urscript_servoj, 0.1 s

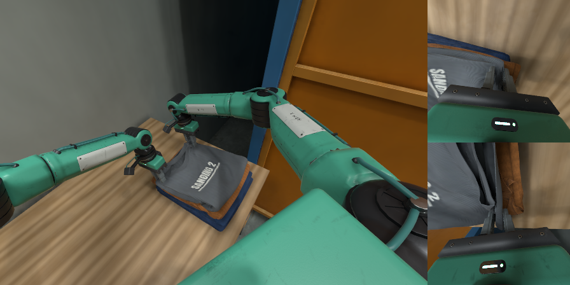R joints 76 28 -96 57 -93 85 -87, 700 -278 879, -20 -10 -97, 86 45 -22, 20. L joints 80 2 -109 64 103 -69 -3, 595 -81 877, -20 -10 -98, 86 46 -22, 19. Torso joints 729. Base. Head -32 46. Camera 126 -44 1521, 59 -36 -72, -52 -85 0
servoj([1.3255, 0.4810, -1.6800, 0.9940, -1.6280, 1.4892, -1.5205]) # right
rq_move(209) # right
servoj([1.4035, 0.0293, -1.8942, 1.1218, 1.7932, -1.2074, -0.0482]) # left
rq_move(210) # left
set_torso([0.729])
set_base([0.000, 0.000, 0.0000])
set_head([-0.5511, 0.7998])

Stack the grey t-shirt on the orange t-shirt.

servoj([1.3251, 0.4493, -1.6759, 0.9400, -1.6270, 1.4845, -1.5423]) # right
rq_move(210) # right
servoj([1.3993, 0.0288, -1.8889, 1.0869, 1.7891, -1.2148, -0.0775]) # left
set_base([0.000, 0.000, -0.0002])
